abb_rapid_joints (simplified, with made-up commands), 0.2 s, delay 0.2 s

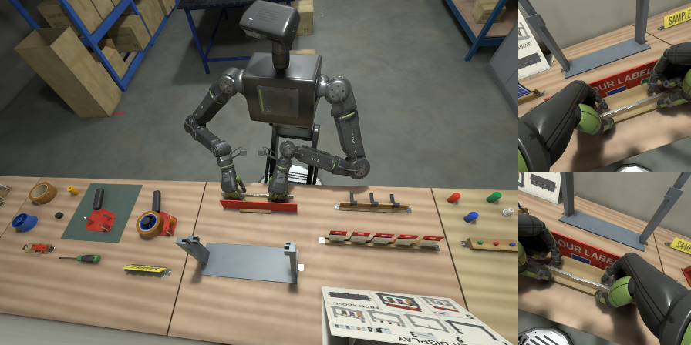R joints 15 46 -38 131 -150 66 -123, 387 -111 40, -1 38 -93, 99 13 4, 10, tips 15 29 125, 15 64 126, 6 44 75, -10 40 66, -21 39 60. L joints 32 26 -70 131 1 -94 95, 366 5 41, 11 -36 -92, -97 -22 -3, 9, tips 15 -30 125, 15 -64 126, 6 -44 75, -10 -40 66, -21 -39 59. Torso joints 453. Base. Camera 854 229 1011, -50 -26 -83, -28 95 -13
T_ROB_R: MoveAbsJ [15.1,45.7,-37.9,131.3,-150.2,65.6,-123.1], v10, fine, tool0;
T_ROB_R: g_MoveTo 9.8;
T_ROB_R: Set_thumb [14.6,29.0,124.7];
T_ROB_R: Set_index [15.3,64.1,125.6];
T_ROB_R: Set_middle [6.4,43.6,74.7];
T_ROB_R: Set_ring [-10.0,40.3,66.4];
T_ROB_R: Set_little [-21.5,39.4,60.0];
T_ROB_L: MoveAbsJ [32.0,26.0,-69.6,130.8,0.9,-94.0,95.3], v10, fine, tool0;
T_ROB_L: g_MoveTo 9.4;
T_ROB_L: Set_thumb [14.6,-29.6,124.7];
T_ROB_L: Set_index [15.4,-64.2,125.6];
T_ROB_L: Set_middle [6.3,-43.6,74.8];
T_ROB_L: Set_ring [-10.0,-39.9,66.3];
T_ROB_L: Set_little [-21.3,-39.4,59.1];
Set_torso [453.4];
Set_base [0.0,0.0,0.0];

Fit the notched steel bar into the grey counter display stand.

T_ROB_R: MoveAbsJ [14.3,45.6,-38.3,130.4,-151.2,64.3,-123.2], v20, fine, tool0;
T_ROB_R: g_MoveTo 0.0;
T_ROB_R: Set_thumb [15.1,38.5,124.7];
T_ROB_R: Set_index [15.9,55.6,125.7];
T_ROB_R: Set_middle [6.3,43.6,74.7];
T_ROB_R: Set_ring [-10.0,40.0,66.6];
T_ROB_R: Set_little [-21.3,39.4,60.1];
T_ROB_L: MoveAbsJ [31.4,26.5,-69.9,130.0,0.2,-92.6,95.5], v20, fine, tool0;
T_ROB_L: g_MoveTo 0.0;
T_ROB_L: Set_thumb [15.2,-39.0,124.8];
T_ROB_L: Set_index [15.9,-55.3,125.6];
T_ROB_L: Set_ring [-10.0,-39.9,66.5];
T_ROB_L: Set_little [-21.0,-39.5,59.1];
Set_base [-0.1,0.0,0.0];
